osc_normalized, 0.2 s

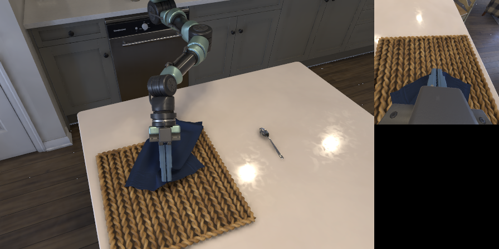R 725 -218 61, 61 -20 -77, -25 -97 5, 2. Camera 1150 -335 666, -67 28 -69, 38 93 1

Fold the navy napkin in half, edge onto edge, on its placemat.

[-0.060, -0.013, 0.143, -0.062, -0.107, -0.282, 1.00]
